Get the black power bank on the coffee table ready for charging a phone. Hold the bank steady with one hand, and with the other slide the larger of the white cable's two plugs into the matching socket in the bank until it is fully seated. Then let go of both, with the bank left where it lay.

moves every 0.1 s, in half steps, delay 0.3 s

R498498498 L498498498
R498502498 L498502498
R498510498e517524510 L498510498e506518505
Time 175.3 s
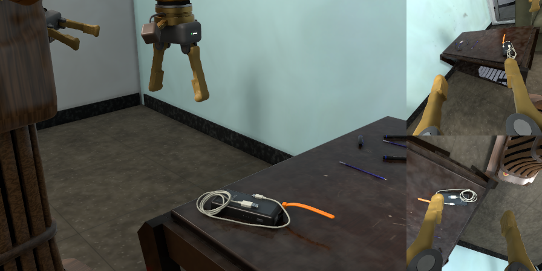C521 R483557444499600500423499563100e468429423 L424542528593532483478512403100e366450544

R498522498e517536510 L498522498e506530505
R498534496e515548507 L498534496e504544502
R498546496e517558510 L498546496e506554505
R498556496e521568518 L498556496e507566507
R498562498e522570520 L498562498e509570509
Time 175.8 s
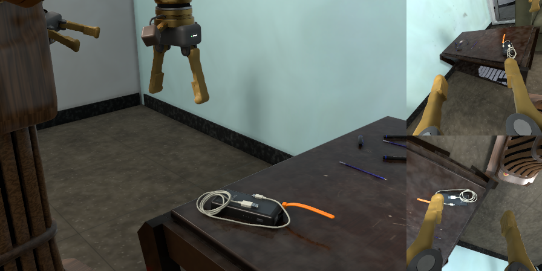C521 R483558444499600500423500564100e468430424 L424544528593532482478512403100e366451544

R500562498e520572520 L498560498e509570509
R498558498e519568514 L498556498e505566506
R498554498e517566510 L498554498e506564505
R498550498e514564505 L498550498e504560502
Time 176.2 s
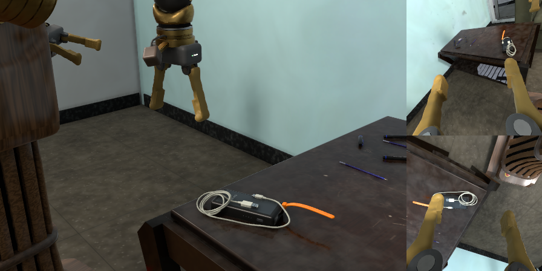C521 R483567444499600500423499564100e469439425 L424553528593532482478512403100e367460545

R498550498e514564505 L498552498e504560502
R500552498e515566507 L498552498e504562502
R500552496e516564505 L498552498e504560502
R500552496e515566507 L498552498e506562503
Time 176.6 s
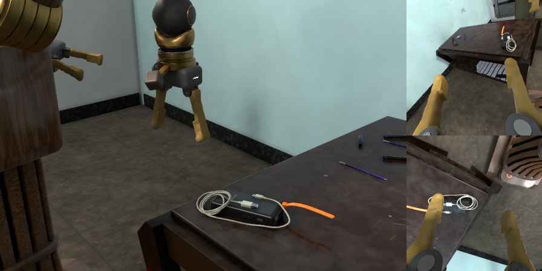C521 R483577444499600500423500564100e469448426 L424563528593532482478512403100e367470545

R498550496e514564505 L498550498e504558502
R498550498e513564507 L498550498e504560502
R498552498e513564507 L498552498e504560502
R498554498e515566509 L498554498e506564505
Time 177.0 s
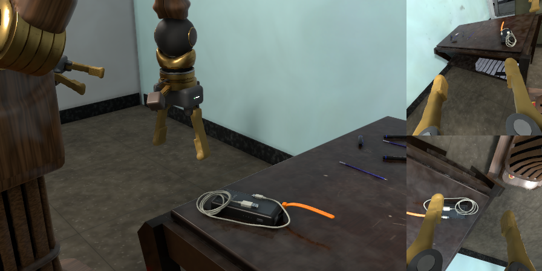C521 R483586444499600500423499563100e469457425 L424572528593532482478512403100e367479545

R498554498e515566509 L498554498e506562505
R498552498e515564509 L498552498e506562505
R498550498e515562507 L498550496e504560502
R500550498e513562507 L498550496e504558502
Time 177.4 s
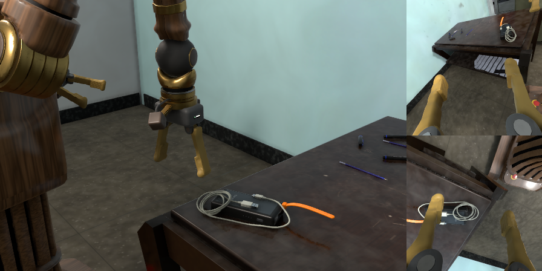C521 R483595444499600500423500563100e469466425 L424581528593532482478512403100e367488545

R500550498e514564505 L498550498e504558502
R498546498e510560501 L498546498e502554500
R498538498e507554493 L498538498e498546496
R498526498e508542495 L498526498e500534496
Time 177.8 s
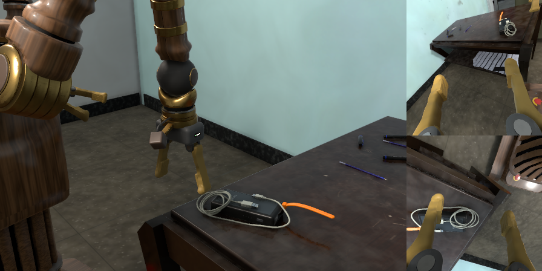C521 R483604444499600500423500563100e469475425 L424589528593532482478512403100e367497545

hold
hold
hold
R500500498500502500497 L500502496
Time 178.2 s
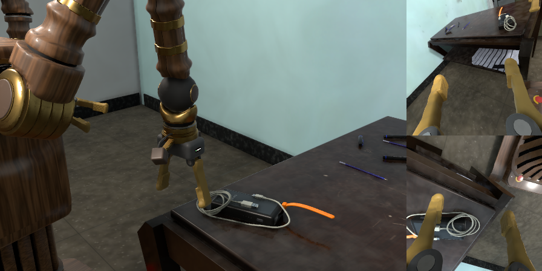C521 R483611444499600500423500563100e468483423 L424596528593532482478512403100e366504544

R502494498500506500500 L509502489
R508486501500512500491 L522506478500502500500
R518472506500524500500 L546510460498506502500
R529460509500536500492 L565514443498508502497
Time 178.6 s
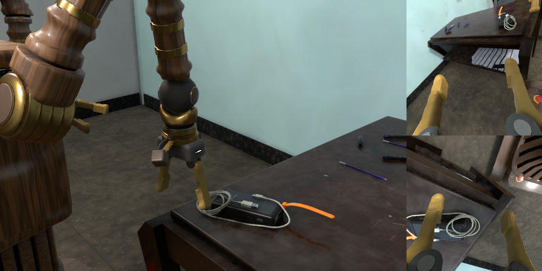C521 R483611444499600500423499564099e468484423 L424597528593532482478512403100e366504544

R535450511500546500500 L582516429496510502500
R539450511502552502492 L589518419496510502500e576532462
R541454514502554502500 L596520416496510502500e578534457
R541460514500556502492 L598520414496510502497e574536456
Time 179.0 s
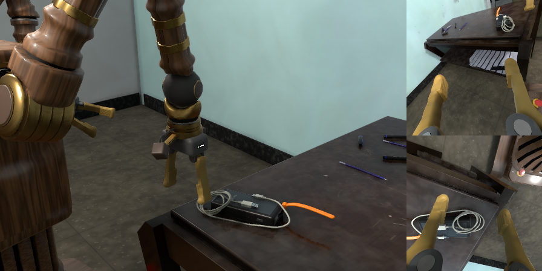C521 R486608445499600500431500572082e467482419 L430599523593532480475511404097e371506542

R541468514500556502500 L598520414496510502500e568538458
R541478514500554500491 L596520414496510504500e554544475
R543490514500554500500 L596520414496510504500e541556495
R543500516500554502492 L598520416496510504497e536562503
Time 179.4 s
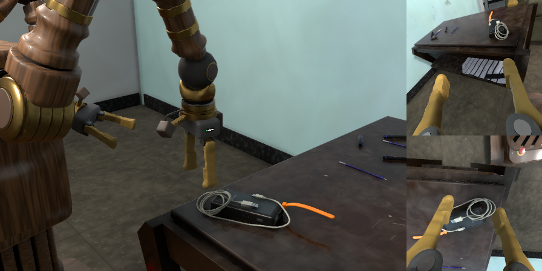C521 R493600448498600501457498590065e464480414 L446602510591533474469509405094e384510534

R541512516500556502500 L598518416496510502500e533572509
R541520514500554502492 L598518416496512502500e534578507
R541530514500554500500 L598518416496512502500e534586505
R541536514500554500493 L595518418496512504500e534592501
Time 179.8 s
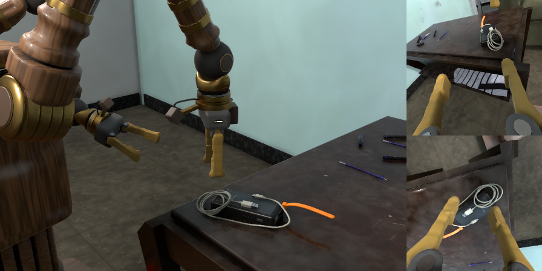C521 R500597450498600501487499599048e465481418 L463606496588534467464505407091e392516530

R541542514500552500500 L593518422496510504500e530600503
R537542511500548502497 L585516427496508502497e529592492
R529536509500538502500 L567514444498506502500e523578490
R520526506500528500500 L548508458498506500500e514566495
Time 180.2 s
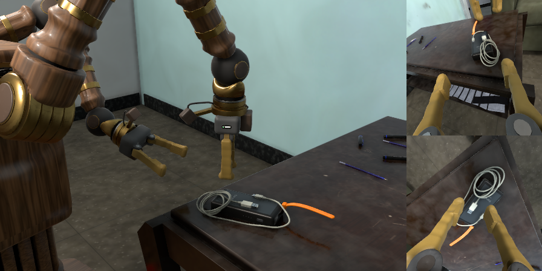C521 R507601453497600501516499599037e470485425 L478609484586534461458503409091e398528529

R510512503 L526504476e506550505
R504504500 L511500487500502500500e499534510
R500500498500502500500 L501498494e497526512
hold
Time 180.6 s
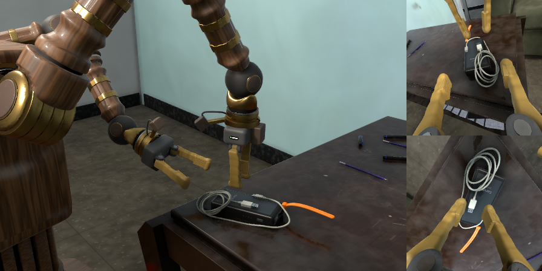C521 R513608455497600502543500590030e475490430 L492612472583534456453500412088e403539526

hold
hold
hold
hold
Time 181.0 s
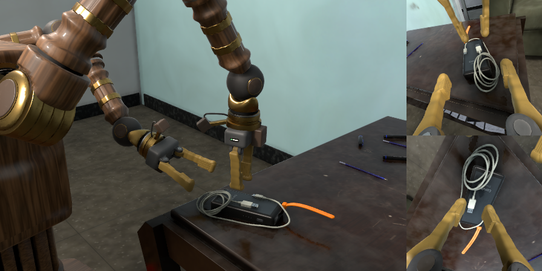C521 R514609455497600502546500589030e476491431 L494613471583534456453500412088e403541526

hold
hold
R498496498 L497496494
hold
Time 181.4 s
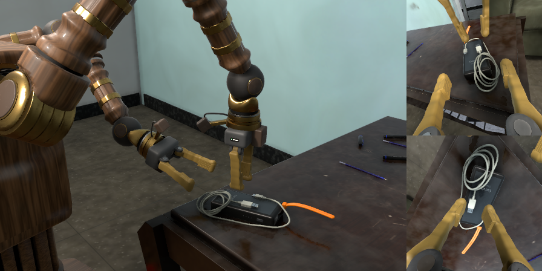C521 R514609455497600502546500589030e476491431 L494612471583534456453500412088e403541526

hold
R498498496 L496496496
hold
hold
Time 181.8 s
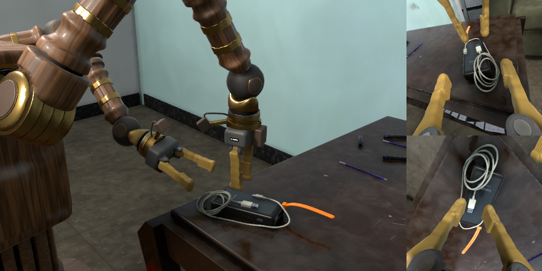C521 R514609456497600502545500589030e476491431 L494612470583534456453500412088e403540526

hold
R498510498500500500497
R498524498500498500494
R498540498500496500500
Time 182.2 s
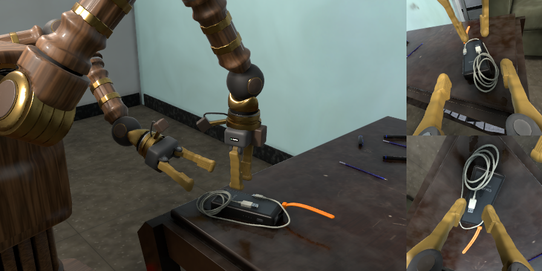C521 R514609455497600502545500589030e476491431 L494612470583534456453500412088e403540526

R500546496
R500544496
R500536498
R498528500
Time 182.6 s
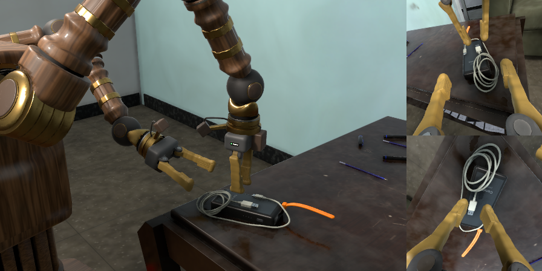C521 R513612455497600502545500589024e478493432 L494612470583534456453500412088e403540526

R498520500
R498514498
R498508498
R498504498
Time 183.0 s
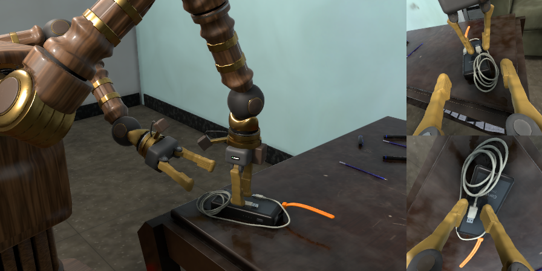C521 R514619455496600502544500590024e482497433 L494612470583534456453500412088e403540526

R498502498
R498502498
R498502498500500500490
R498502498500500500490
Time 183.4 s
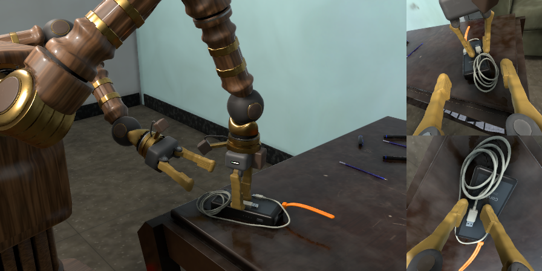C521 R514621455497600502544500590024e483499434 L494612470583534456453500412088e403540526

R498502498500500500490
R498502498500500500485
hold
hold
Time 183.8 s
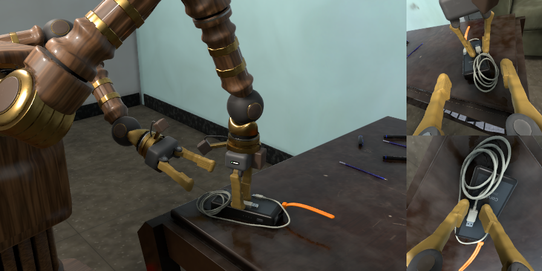C521 R514621455497600502544500590015e483499434 L494612470583534456453500412088e403540526

hold
hold
R498496498
R498490498
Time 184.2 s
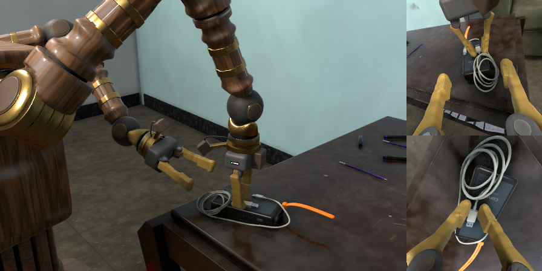C521 R514622455497600501544500590014e483499434 L494612470583534456453500412088e403540526

R502478496
R507464493500496500500
R515458487500484500500
R521456484500468500500
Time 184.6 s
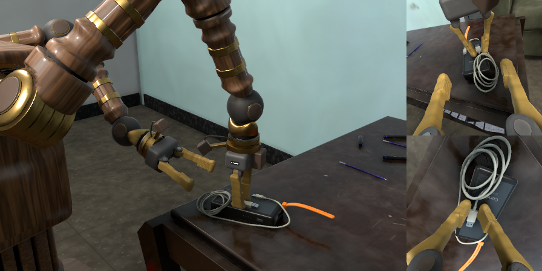C521 R514621455497600502544500590014e482498434 L494612470583534456453500412088e403540526

R528466480500446500500
R534474477500430498500
R536482475500418498500
R536488473500414498500
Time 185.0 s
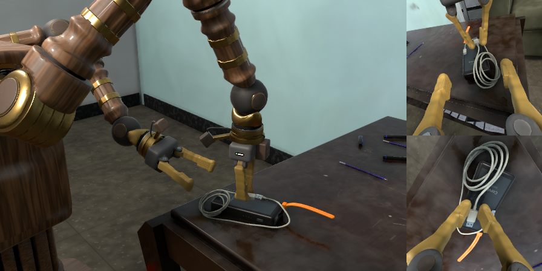C521 R516615454496600501537500593014e481495430 L494612470583534456453500412088e403540526

R536490473498412500500
R538492473498412500500e538534459
R536492473498412500500
R538494473500412498500
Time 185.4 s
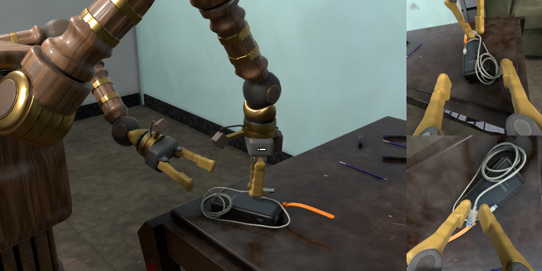C521 R521612451496600501500499600014e483496422 L494612470583534456453500412088e403540526

R538494473500412498500
R536496473500412498500
R536498473500412500500
R536500475500412500500
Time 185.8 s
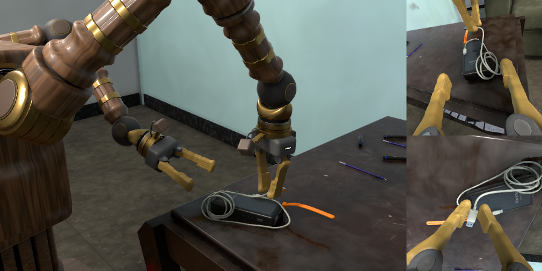C521 R528611446497600498445500583014e488499413 L494612470583534456453500412088e403540526

R536502473500412500500
R536502473500412498500
R536502473500412498500
R536504473500410498500e526552476
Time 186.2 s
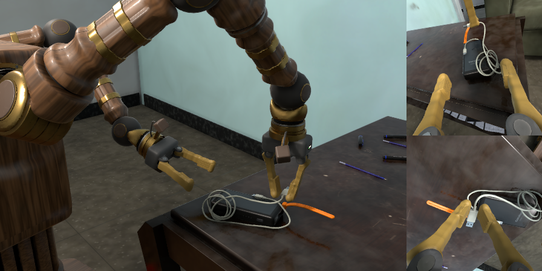C521 R535611442498600497411499545014e491504404 L494612470583534456453500412088e403540526

R536506473498410498500e526554478 L498500496
R536508473498412498500 L498506496
R534508473498412500500 L501516494
R534510473500412500500 L503524492
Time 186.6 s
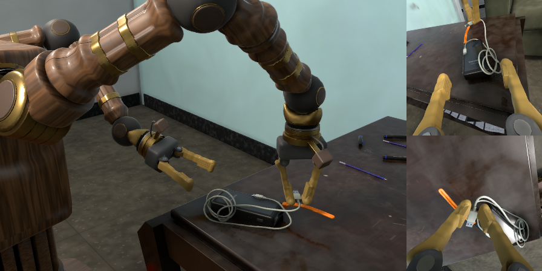C521 R541612438500600497400500495014e494511397 L494612470583534456453500412088e403540526

R534512473500412500500 L505530492500502500500
R532512473500416498500 L503532492e497568516
R526510478500432498500 L503524494e492564521
R518506481500450498500 L501516494
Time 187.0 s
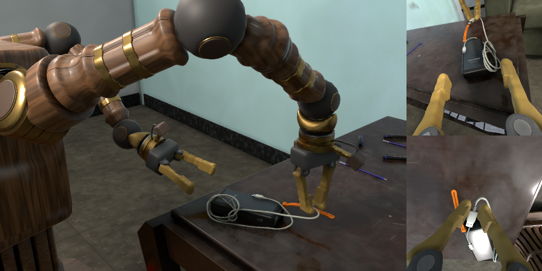C521 R548613434502600497416500446014e496518391 L494615470583534456453500412088e404543525

R509502487498470498500 L500506496
R503500492
hold
hold
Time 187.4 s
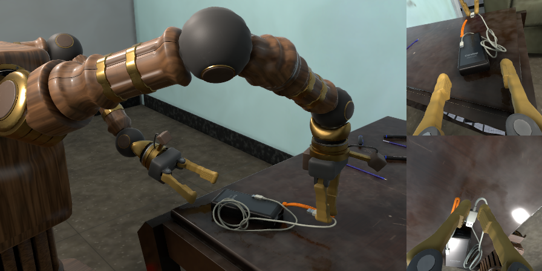C521 R553616431503600498446500416014e498524387 L495620469582535455452500412088e404550527

R496496496500500500500
hold
hold
hold
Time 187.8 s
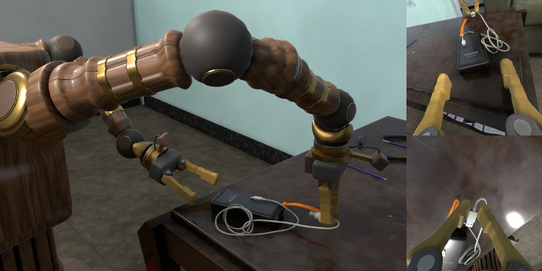C521 R554616430504600498451500413014e498525387 L495620469582535455452500412088e404550527

hold
Le490536517
Le484548527
Le479560532
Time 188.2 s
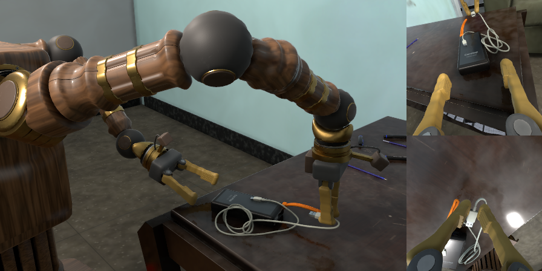C521 R554616430503600498451500413014e498525387 L495620469582535455452500412088e404550527

Le477566532
L500500496
L506506495
R494498499 L515514489
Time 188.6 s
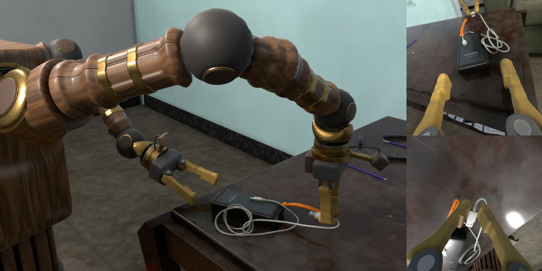C521 R554616430503600498451500413014e498524387 L495620469582535455452500412088e402554529

R487502507 L523520484
R479506516502498500500 L528518482
R468512527 L528514480
R463518531 L528506480
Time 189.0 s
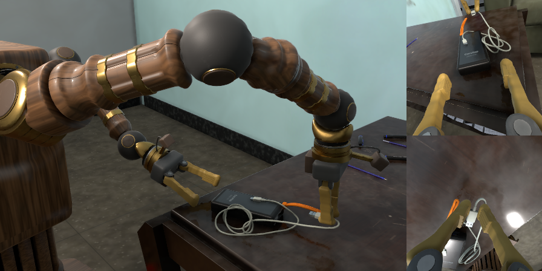C521 R554616430503600498451500413014e498525387 L497622469582535455452500412088e401559530

R465524529500498500500 L524500480500502498500
R472528522 L519496484
R481532514 L515494485e493544489
R489530511 L509494489
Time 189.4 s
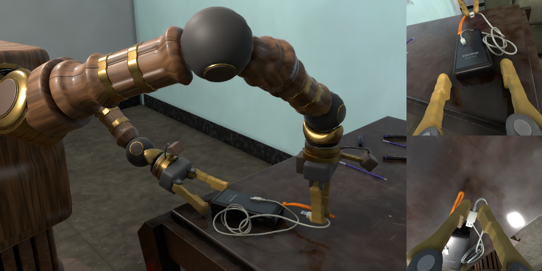C521 R550618434503600499452500412014e498524389 L501625467582535455452500412088e403565526

R493524511e517524534
R497514516e515522533 L499494494500500500460
R497506516e513518533 L496496496500500500460
R497498516e511510537 L496494496500500500460
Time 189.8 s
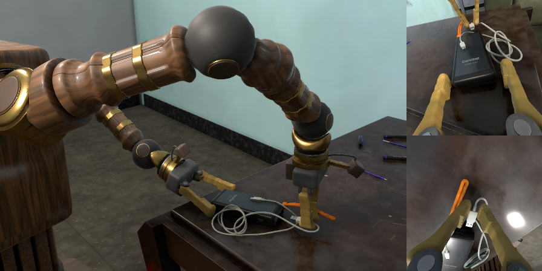C521 R546624438503600498453500412014e500524393 L506625464582534454451500413088e404568523

R495494514e509506535 L496494496500500500460
R491494507e507504531 L496494496500500500490
R492496503 L496494496500500500490
R492496499 L496494496500500500490
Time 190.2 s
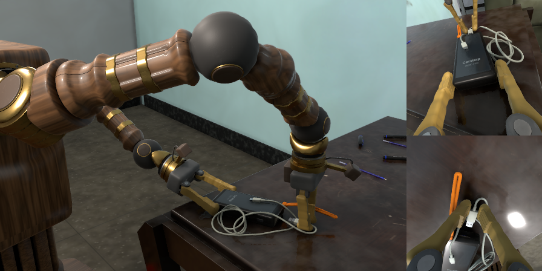C521 R546626441503600499453500412014e501526395 L506625464582534454451500413071e404569523

hold
R496496498
hold
hold
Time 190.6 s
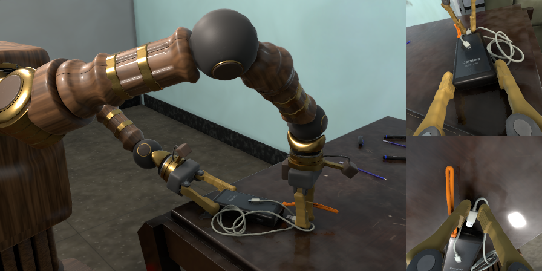C521 R545626443503600499453500412014e501525396 L506625464582534454451500413070e404568523

hold
hold
R490496499500504500500
R482494500500508500500
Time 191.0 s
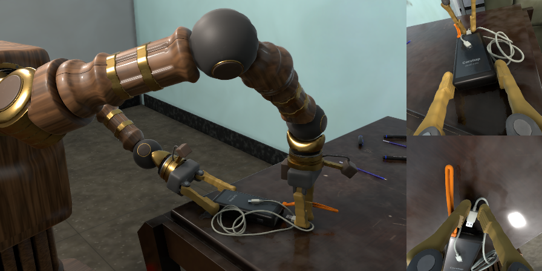C521 R545626443503600499453500412014e501525396 L506625464582534454451500413070e404568523

R478494502500510500500
R482494502500510500500
R486496503
R488496501
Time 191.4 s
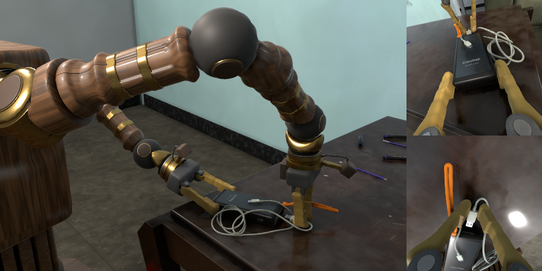C521 R544626443503600499451500413014e500525396 L506625464582534454451500413070e404568523

R490498499
R494498499
hold
R496500500
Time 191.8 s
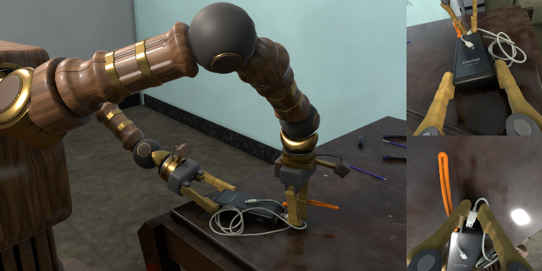C521 R542626444503600498447500415014e500523397 L506625464582534454451500413070e404568523

R494500497
hold
R495498494
hold
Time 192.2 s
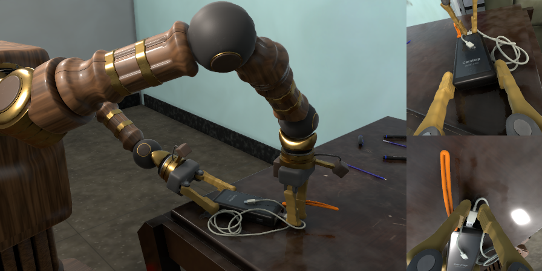C521 R541626444503600498447500415014e500523397 L506625464582534454451500413070e404568523

R495496494500498500500
R495496494500496500500
R494496497500492500500
R496496504500490500500
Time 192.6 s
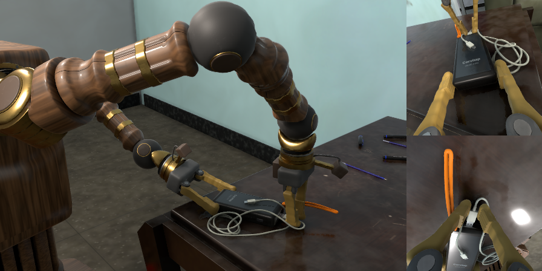C521 R541626444503600499447500415014e500523397 L506625464582534454451500413070e404568523

hold
hold
hold
R496496498500498500500
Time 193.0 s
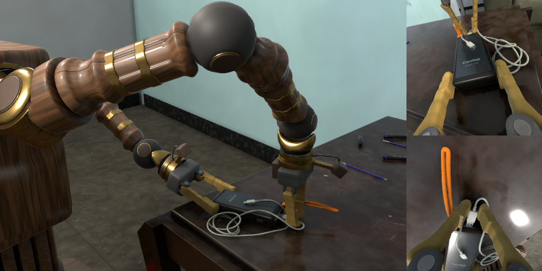C521 R541626444503600499450500413014e500523397 L506625464582534454451500413070e404569523

hold
hold
R490496501500498500500
R486498505500496500500
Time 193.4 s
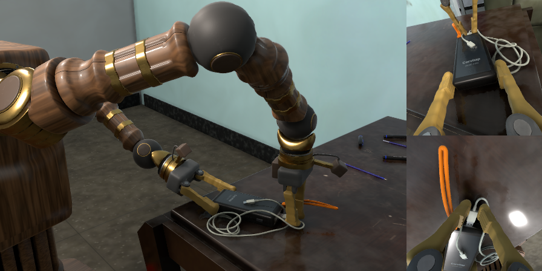C521 R541626444503600499451500413014e500523397 L506625464582534454451500413070e404568523

R479498508
R477498508502496502500
R477500508
R475500510502498504500
R475500510
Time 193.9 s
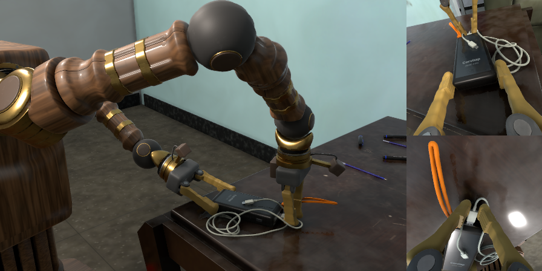C521 R540626445503600499453500412014e500522397 L505625464582534454451500413070e404569523

R473500510
R475500510
R475502508502498504500
R477502508
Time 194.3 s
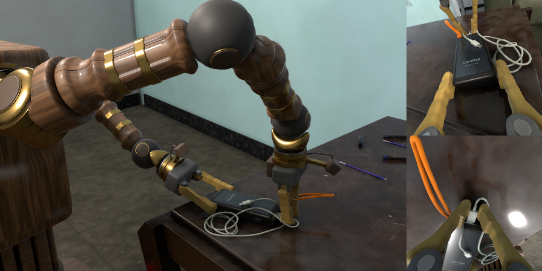C521 R538626446503600499453501412014e500522398 L505625465582534454451500413070e403568524

hold
hold
hold
R484502503
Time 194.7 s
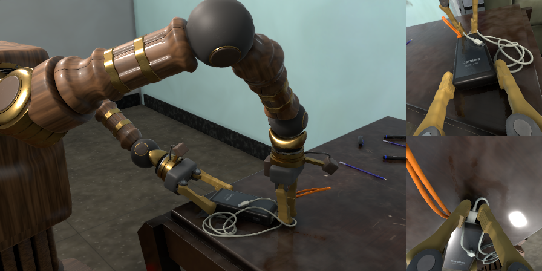C521 R537626447503600499453501412014e500521398 L504625465582534454451500413070e403568525

R490500499500498502500
R496500496
R503498492
R505498490498498500500
